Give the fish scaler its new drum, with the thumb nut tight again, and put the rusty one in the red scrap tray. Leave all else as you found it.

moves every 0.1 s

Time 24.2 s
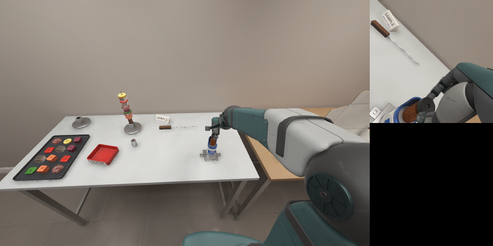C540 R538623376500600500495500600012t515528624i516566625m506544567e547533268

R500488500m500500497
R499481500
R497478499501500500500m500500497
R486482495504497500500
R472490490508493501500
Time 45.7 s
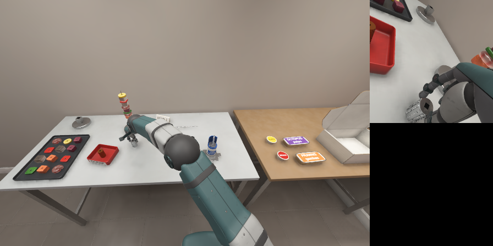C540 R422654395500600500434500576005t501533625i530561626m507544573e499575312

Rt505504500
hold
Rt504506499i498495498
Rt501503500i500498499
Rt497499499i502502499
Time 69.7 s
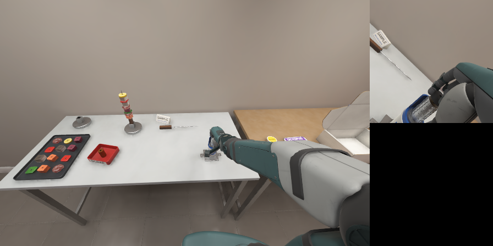C540 R537627370498594534494466594041t516508624i518584626m506544574e548532257

R517499501500504501500i497507500
R517499494500504501500
R513499488500503500500i497497500
R508499482i497493500
R499498474497500500500i498489500
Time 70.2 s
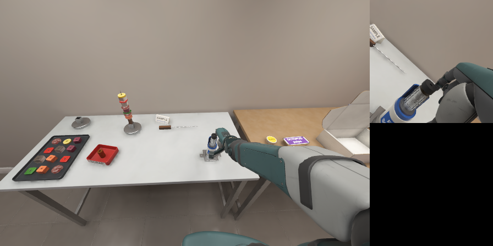C540 R541627366500594533498467594048t516507624i511597624m506544574e547533253

R490498471495498500500i501486501
R479499489499495500500i503485501
R471502512504493499500i504487501
R485503526i502499500
R502501523502500500500i501504500
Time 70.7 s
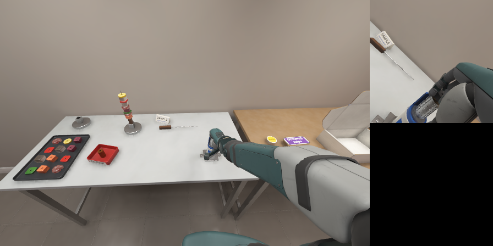C540 R534627368498594533492466594039t516507624i516579625m506544574e547533253

R510499513501503500500
R514499507500504501500i498508500
R517499500500504501500i497506500
R517499493501504500500
R513499488501503500500i497497500
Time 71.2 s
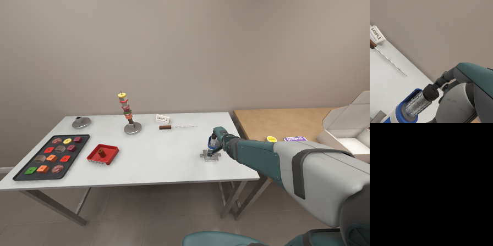C540 R540628369499594534497466594047t516508624i515595624m506544574e547533256

R508499483500502500500i497492501
R499497474496500500500i499488501
R490497471494498500500i502485502
R479499489499495500500i504483502
R471502512504493499500i504487501
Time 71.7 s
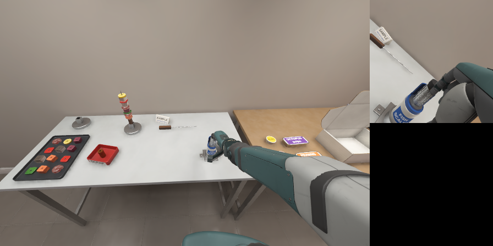C540 R537627363498595532494468595040t516507624i514582626m506544574e548533248

R485503525504496500500i502499500
R502501522502500500500i500504500
R510499513501503500500i499506500
R514500508501504500500i498508499
R513500503i497506499
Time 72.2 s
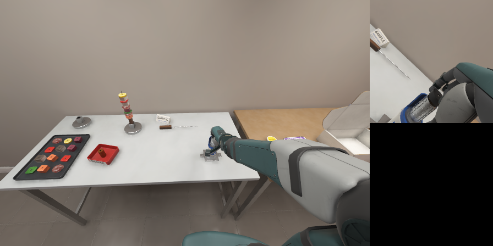C540 R538628371499594534495466594043t516508624i517588625m506544574e547533257

Ri497502499
Ri497499500
Ri498497500
Ri498496500
R507499496500502501500i499494500
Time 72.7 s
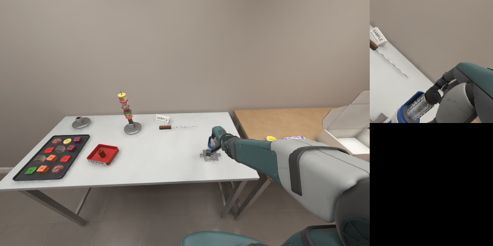C540 R538628371499594534495466594045t516507624i514590625m506544574e547533258

R511499492500503501500i499494500
R511499487500503500500i499492500
R507499482499502500500i500490501
R498497474496500500500i502487501
R489497471495497500500i503486501
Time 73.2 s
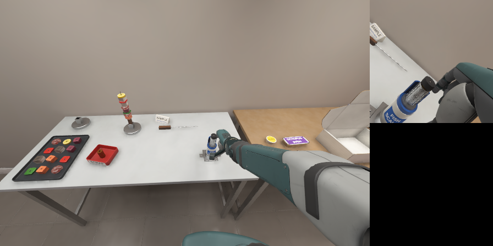C540 R541627363499595531498469595043t516507624i512587625m506544574e547533251

R478499490499494499500i504487501
R475502515504493500500i502498500
R488503526504497500500i501504500
R502501521502501500500i500506500
R511499513501503500500i499506500
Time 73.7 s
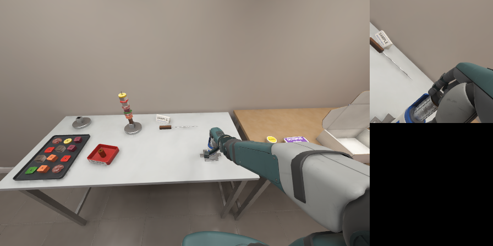C540 R536628369498594534493466594039t516508624i518581625m506544574e548532256

R514499507500504500500i498507500
R516499500500504501500i497505500
R516499493501504501500i497501500
R513499488501503500500i497496500
R509499484500502500500i497492500
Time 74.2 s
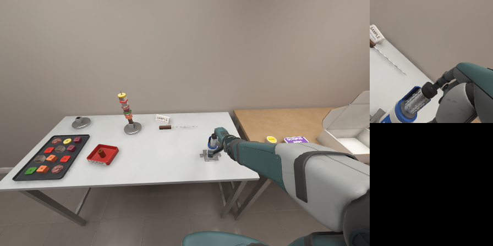C540 R541628368499594534498466594048t516507624i514596624m506544574e547533255

R504498474496501500500i499488501
R497497468493499500500i501485501
R480498479497495500500i503484501
R467501500503491500500i503493500
R475503522504493500500i502502500
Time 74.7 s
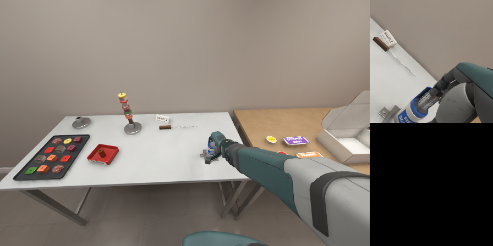C540 R533627362497595532491468594040t516507624i515581625m506544574e548533247

R490502532503498500500
R505501525502502501500i500504500
R514500512501504501500
R516499503501504500500
R514499499501503500500
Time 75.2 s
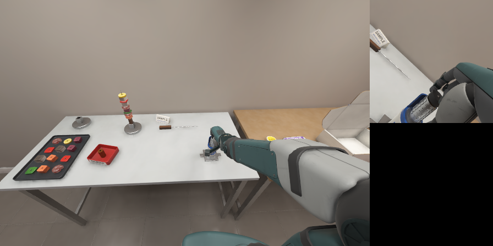C540 R537628371498594534494466594043t516508624i517587625m506544574e548532258

R513500497500503500500
R515500493500504500500i498497500
R514500489i496495500
R511499484500503501500i495490501
R507497473496502501500i495484501
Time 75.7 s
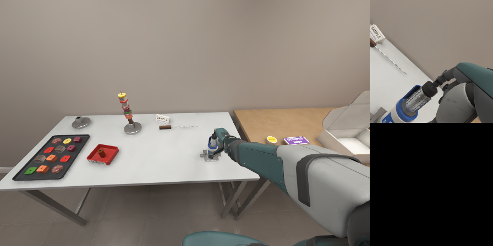C540 R541628367499594533498467594051t516507624i516603623m506544574e548533254

R500497466493500500500i496478502
R483499476497495500500i499469503
R469505498502491500500i503471501
R475507522503494500500t500501500i503487500
R490503531503498501500i501505500
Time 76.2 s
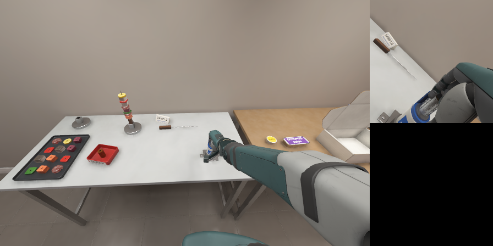C540 R533628366497594533490467594037t516508624i515575625m506544574e548533251

R505500525502502501500i501510500
R513500513501504500500i500508500
R515499503501504500500i500504500
R514499499500504500500
R515500496500504500500i498501500
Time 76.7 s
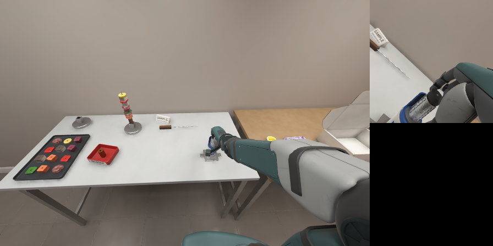C540 R538628371498594534495466594043t516508624i517589625m506544574e547533257

R514500493i498498500
R513499488500503500500i497495500
R514499486499503501500i496490500
R517497487495505501500i494485501
R520494492489505501500i492478501
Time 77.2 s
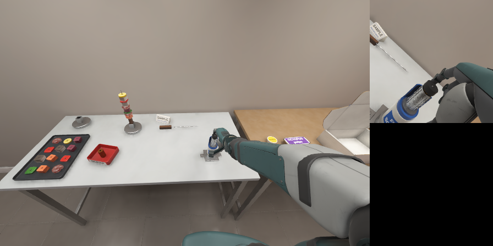C540 R543627367500596529498471596050t515508624i519602623m506544574e548532253

R518492507485505501500i491472502
R507493524484502501500i497477500
R489495531483498500500i500500501
R478494524485495500500i501507500
R481495512491495500500i501509500
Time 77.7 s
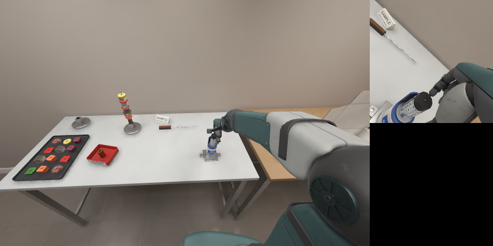C540 R539624377500600501496499600039t515509624i515582625m506544574e547533267

R491498504
hold
hold
R500500500t500506500i501494500
hold
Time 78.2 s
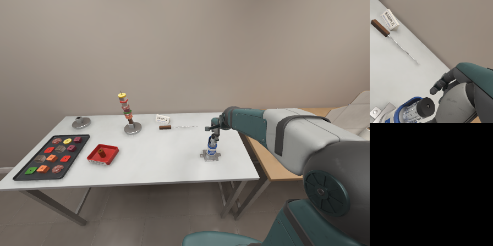C540 R538624377500600500495500600037t515511624i515582625m506544574e547533269

Ri500495500
Rt500504500i500495500
Ri500495500
Rt500503500i500495500
Rt500504500i500495500
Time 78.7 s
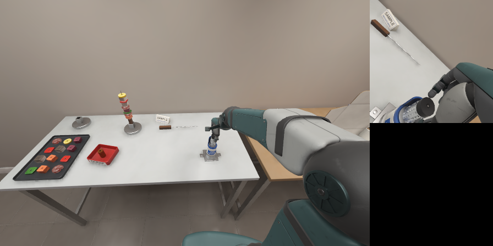C540 R538624377500600500495500600028t515517624i515575625m506544574e547533269

Rt500504500i500496500
Rt500504500i500496500
Rt500504500i500496500
Rt500504500i500496500
Rt500504500i500496500
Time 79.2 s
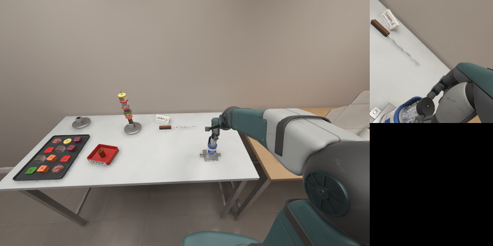C540 R538624377500600500495500600019t516522624i516569625m506544574e547533269

Rt500504500i500495500
Rt499504500
Rt499504500i499500500
Rt500501500i500498500
Rt500504499i500494499m500500499
Rt501508498i501489497m500500497
Rt501510498i501488497
Rm500500497
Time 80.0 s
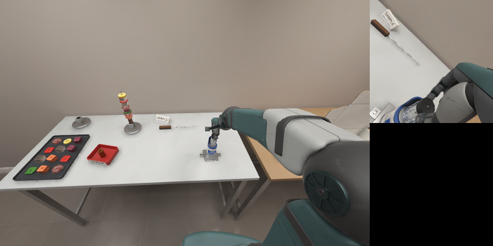C540 R538624377500600500495500600014t515526624i515566625m506544571e547533269

Rt501510498i501488497m500500497
Rm500500497
Rm500500497
hold
Rm500500497
hold
Rm500500497
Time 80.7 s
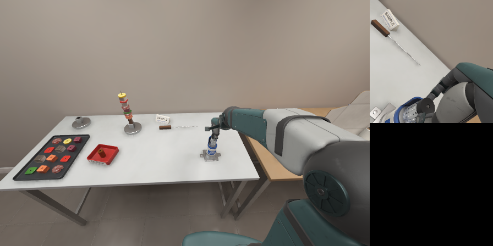C540 R538624377500600500495500600014t515526624i515566625m506544565e547533269

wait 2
Rt501505499i501495499m500500502
Rt500496500i500504500m500500503
Rt498495500i502505500m500500504
Rt492497500i507502500m500500503
Rt486502500i513497500m500500503
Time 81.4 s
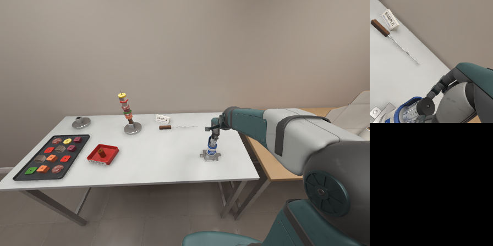C540 R538624377500600500495500600019t512523624i518570626m506544568e547533269

Rt484507500i515493500
Rt489509500i510492500m500500502
Rt498510500i503491499
Rt506512500i496489498
Rt510512499i493488497m500500501
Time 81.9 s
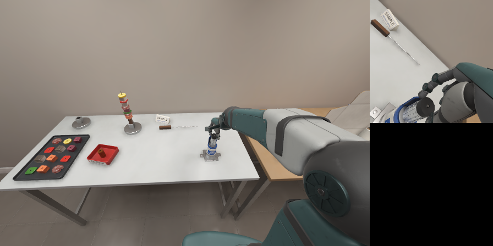C540 R538624377500600500495500600003t499533625i531559625m506544570e547533269

Rt510507500i494492498
Rt510506499
Rt511505499i494493497m500500501
Rt512505499i493493497
Rt514506498i493493496
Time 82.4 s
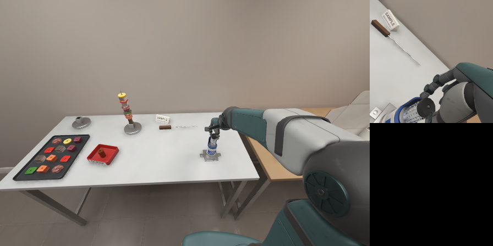C540 R538624377500600500495500600004t499533624i527560625m506544571e547533269

Rt516506499i493493497
Rt517507499i493493497
R504499500500501500500t516509498i494492497
Ri495491497
Rt508497500i496503500
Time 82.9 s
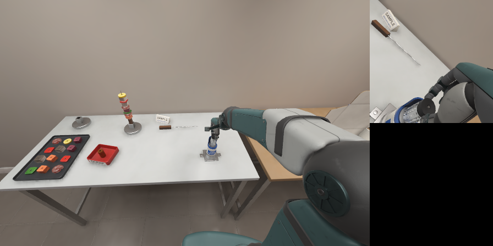C540 R538624377500600500495500600010t507528624i518564625m506544572e547533269

Rt508494500i497506500
Rt506494500i499506500
Rt498497500i504503500
Rt489501500i511499500
R500500500t484506500i515494500
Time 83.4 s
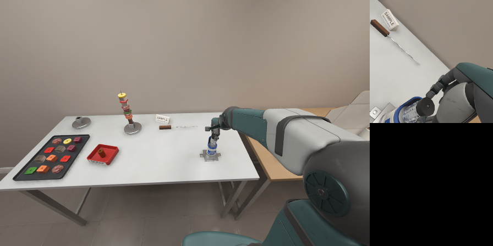C540 R538624377500600500496500600019t510522624i520570626m506544572e547533269

Rt485508500i513492500
Rt494509500i506492499
Rt503511500i498490498
Rt509513499i493488497
Rt511508500
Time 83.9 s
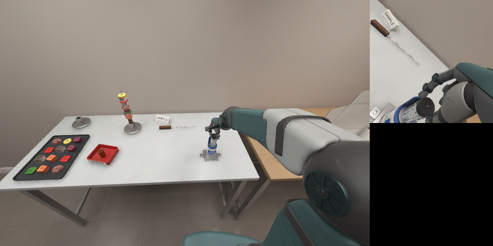C540 R538624377500600500496500600002t499534624i530559625m506544572e547533269

Ri495493498
Rt510505500i494493498
Rt512506499i494493497
Rt513506499i493493497
Rt515506498i493494497
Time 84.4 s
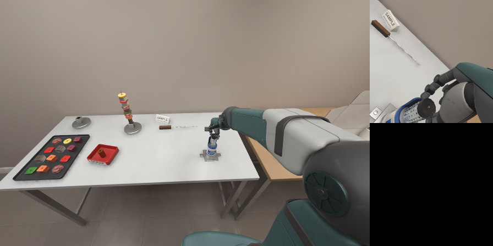C540 R538624377500600500495500600005t499532623i525561625m506544572e547533269

Rt517507498i493494497
Rt518507499i493492497
Rt518508499i495492497
Rt515507499
Rt514503500i498497499
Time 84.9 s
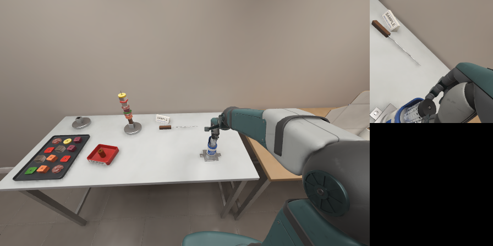C540 R538624377500600500495500600010t506528623i517564625m506544572e547533269

Rt509496500i498504500
Rt508493501i498507500
Rt506495501
hold
hold
hold
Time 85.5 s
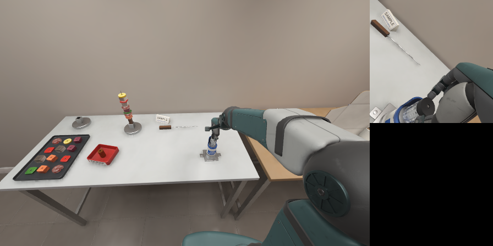C540 R538624377500600500496500600021t515522625i515571625m506544572e547533269

hold
Rm500500502
hold
Rt500498500i500502500m500500502
R500495500t500486500i500514500
R500489500t500475500i500525500
R500480498502500500500t500470499i500529499
R501473494504500500500t500478498i500521498
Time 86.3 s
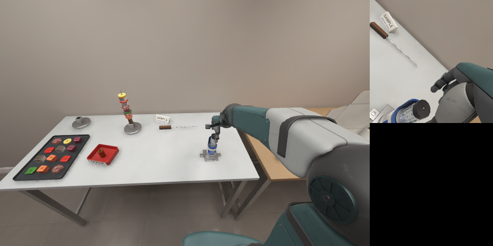C540 R538620377500600501496499600056t515499625i515596626m506544574e547533266

R501471488507500500500
R501473483510500501500
R500478483511500501500
R500484485511500500500
R501490489508500500500
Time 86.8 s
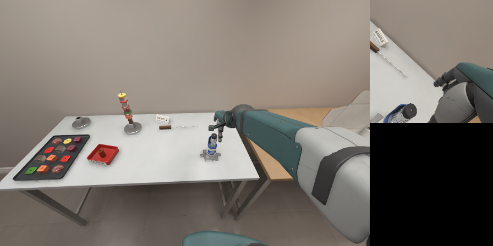C540 R538607370499598518496482598072t515488623i515606624m506544574e548533249

R501493492505500500500
R500496496503500500500
R500499498
hold
hold
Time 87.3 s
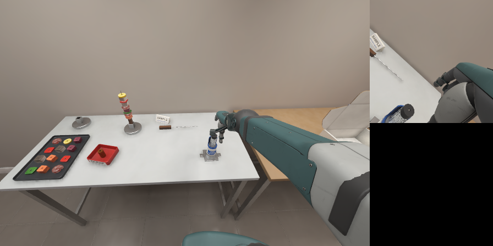C540 R539605368499597523496477597072t515488623i515606624m506544574e548534244

hold
hold
hold
hold
hold
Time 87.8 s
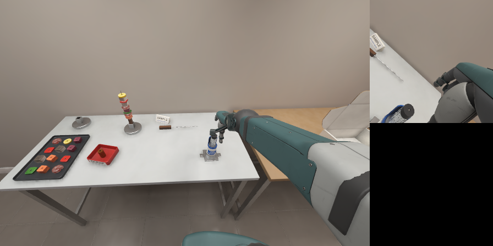C540 R539605368499597523496477597072t515488623i515606624m506544574e548534244

hold
hold
hold
hold
hold
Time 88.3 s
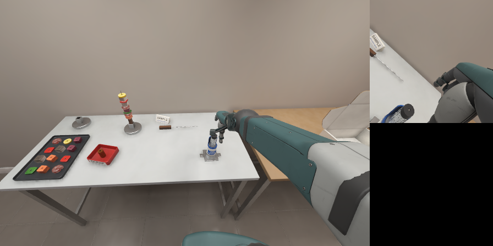C540 R539605368499597523496477597072t515488623i515606624m506544574e548534244

done
